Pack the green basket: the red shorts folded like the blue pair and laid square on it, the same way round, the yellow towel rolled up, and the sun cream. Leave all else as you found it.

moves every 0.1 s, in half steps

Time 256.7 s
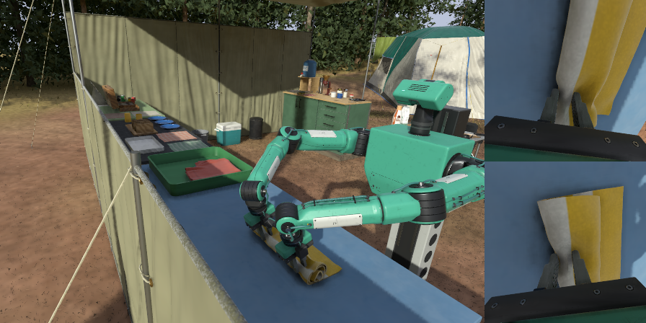C521 R533668490530594517580466549022e557592561 L558668448529594518580466549022e634598432

R510502507508500488490 L511502505506500487490
R510504507510500485500 L511504505508502484490
R509506508512500482492 L511504505511500481492
R509504508512500482500 L509504504511500481500
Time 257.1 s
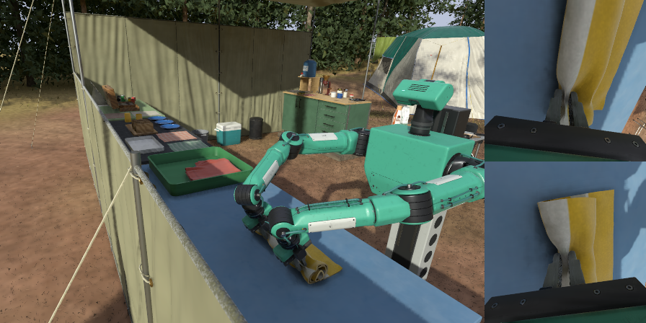C521 R534668491541588524575453546011e559596556 L559667449541588525575452546011e630602438

R507504507511498483494 L509504504511500483494
R507504504509498489494 L509502504508500488494
R505502503505500496495 L509504504501500496495
R502502504502500501495 L508504503498500499495
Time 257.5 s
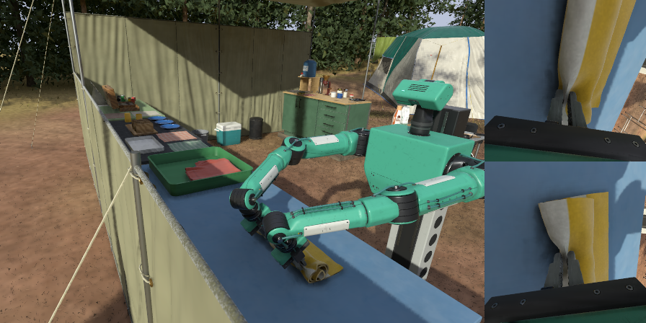C521 R535668491547584528571446544009e561600550 L559667449547584528572445544009e625607447

L507504500500500500495
R503504502500500500500
hold
hold
hold
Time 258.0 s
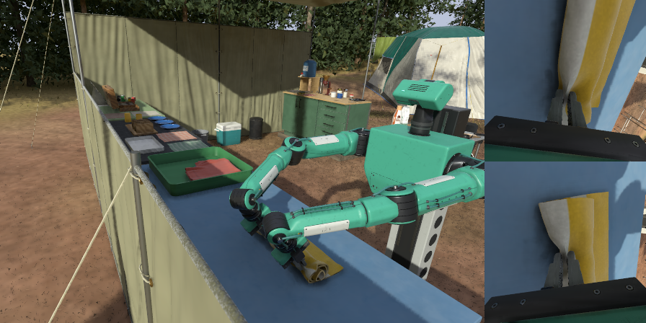C521 R535668491547584528571445544009e561601550 L559667449547584529571445543009e625607447

R501498503497500508500 L504500498493500507500
R497492501492500516500 L502494497488500514500e521466454
R496484499487500523500 L501488496486500522500
R494478498485500526500e487448544 L497482493484500528500
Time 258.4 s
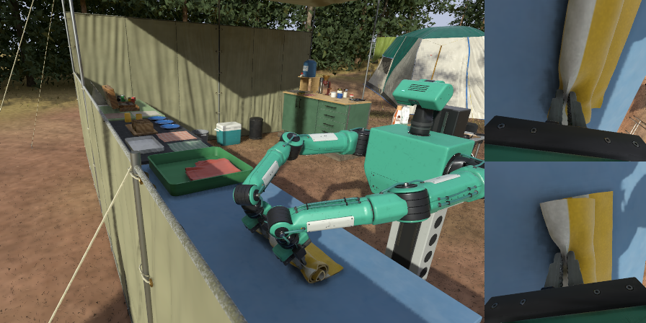C521 R534666491539589523576455547008e559595556 L559666449539589523576454547008e630600438

R492476497483502529500 L496480492483500529500
R492476497483502529500 L494480491483500529500
R491478499483500529500 L494478491481500528500
R493478500483500529500 L494478494481500528500e531454472
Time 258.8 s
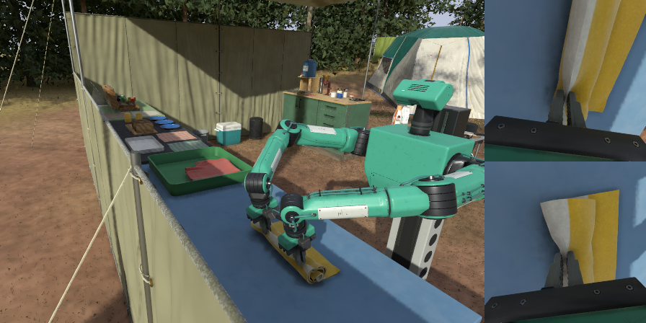C521 R532662490519597512583478551008e556584567 L557662448520597511583477551007e637590428

R494476498483502529500 L496478495482500531500
R494476498483502529500 L497478493483500529500
R494476498483500529500 L497478493481500528500
R494478498483500529500 L497478493481500528500
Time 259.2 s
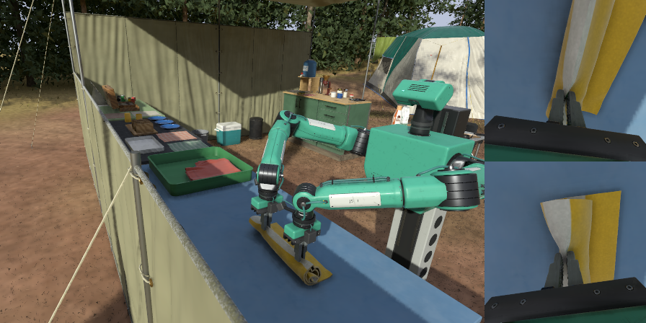C521 R531658489498600499586502551008e556576575 L556658447499600498585502552007e644581422

R494482498483500529500 L496480495483500529500
R496486499483500529500 L498484496483500529500e521468490
R497488501483500529500 L498490496481500528500e518468495
R499492502483500529500 L501492498480500530500e517470497
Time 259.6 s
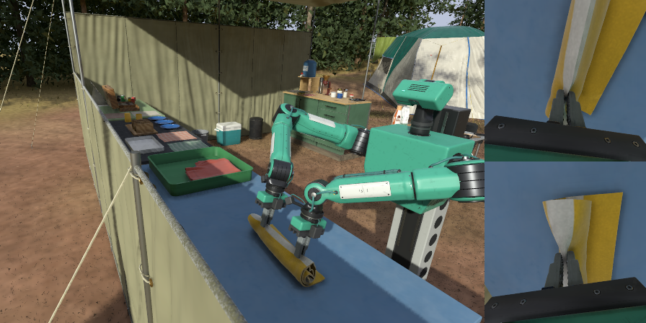C521 R530655488477596487583526550008e557570582 L555655446478596486582527550006e650573420

R502494504483500529500 L504494501480500530500
R507496504481500528500e500492522 L509494501481500528500
R512496508481500528500e495506526 L512496503484500528500
R514496512483500529500e493512524 L514496507483500529500
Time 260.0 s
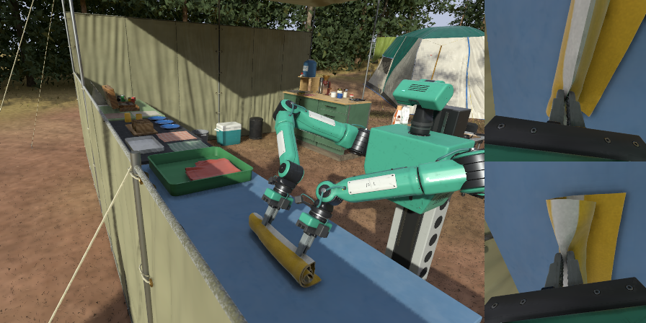C521 R531655489458587474574550545008e557567587 L556655447458587474574550545005e653568419

R517496511483500529500e490524522 L518498509481500528500
R518498512483502529500e486538524 L522498510481500528500
R522504514483502529500 L526502512481500528500
R527508518484500528500 L528508516482500527500e496532488
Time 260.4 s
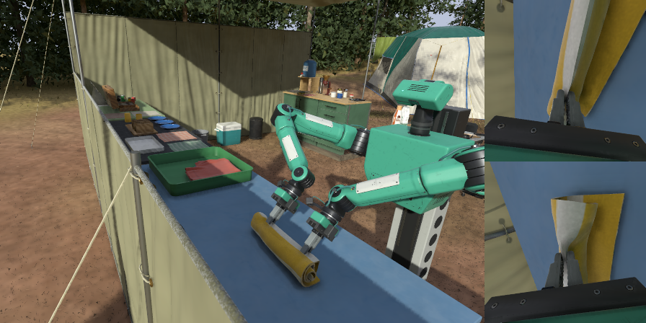C521 R535655491440572465562569537007e555573592 L560655449441572463561570537005e654566419

R532512521486500524500 L533514519484500523500e496550481
R535518523488500518500 L537518520489498519500e496544485
R535524523492500512500 L539522521
R535528523 L538526523498500503500
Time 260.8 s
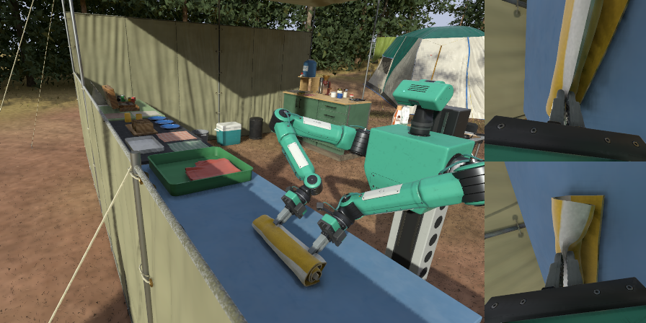C521 R542659496432560458551580531007e553580594 L567659454432560458551580532005e654574416

R535530523 L536534522
R533532519 L532534517
R524526514 L527528513
R517520511 L518520509
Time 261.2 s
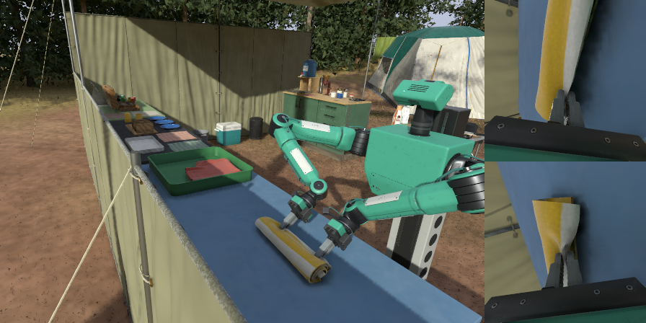C521 R548666499431559458551580531007e552585594 L574666458432560458551580531005e652580415

Re499502494 L508508506
hold
L503498499
R502500501
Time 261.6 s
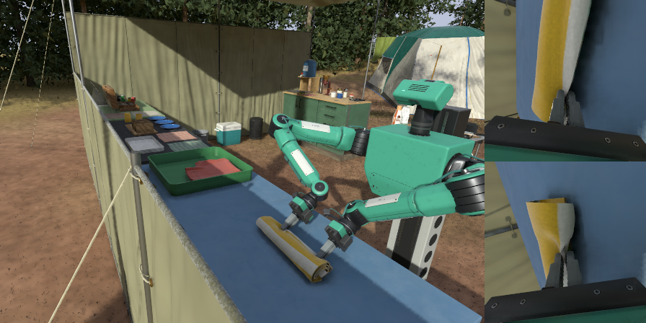C521 R549667500431559458551580531007e552585593 L575667458432560458551580532005e651580416

R502500501501502498514 L503498499497500501515
R500496500 L501496498497500501514
R497492498 L498492499500500500500
R497492498503500499500 L496490499
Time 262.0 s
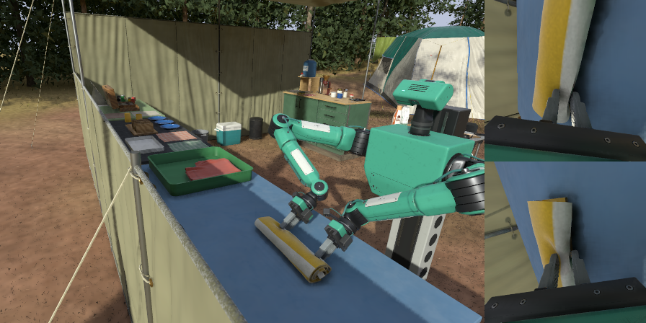C521 R549666500431560459552580531021e552585593 L575666458432560458551580531019e651580416

R498492499 L498492499
R509486504500500500500 L508488506
R519480511 L520480513e503482502
R528474519 L529472517
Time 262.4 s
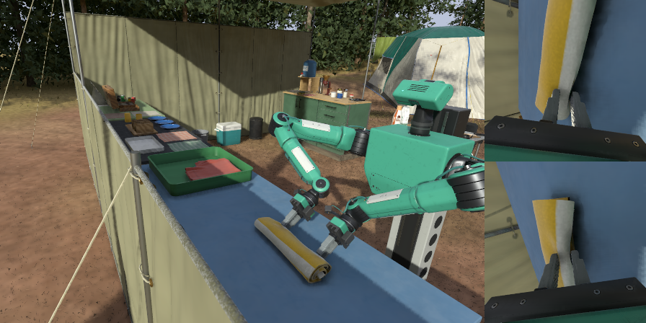C521 R551663501432561459552580531021e552583594 L577663460432560458551580531019e652578416

R530468520501500498512 L531468518501500498513
R520462513508500488500 L521464512506500487500
R508458506514500478512e513448516 L508458503513500477522
R502460501518500473500e515440517 L499458502518500473500
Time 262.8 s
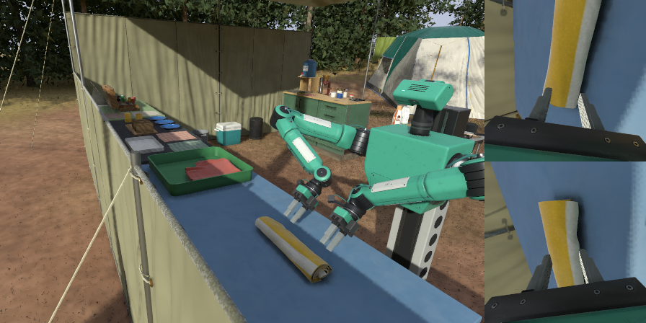C521 R554655504439570464560571537045e554575598 L580655462439570462560572536044e656570415

R499462502516500472512 L497462501519500472513
R497470501516500472500 L497470501519500472500
R496480499518500473512 L494478501518500473512
R494488498517500471500 L492490497516500472500
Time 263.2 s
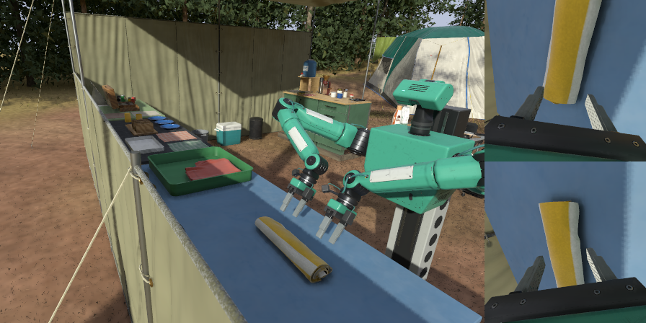C521 R553650504455586474573552544069e557567601 L579650462455585473573552544069e661564414

R491498499517500471512 L491498496516500472512e496500502
R486500496516500472500 L484502494519500472500
R483502493518500473512 L479502491518500473512
R479502488518500473500e496510471 L474502488516500472500
